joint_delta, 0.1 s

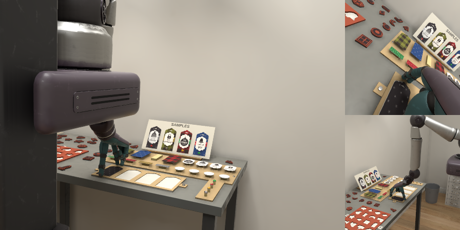R joints -26 69 2 110 27 -38 -3, 472 173 15, 2 0 -100, 100 3 2, 96, tips 15 -11 123, 24 105 124, 6 105 125, -10 40 66, -22 39 59. Torso joints 833. Base. Camera -393 -373 348, 92 36 -15, 37 -93 6

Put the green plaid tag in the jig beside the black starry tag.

R499495499499503506497500t500499500i500500500m500500500r500500499l500500500 B500500500
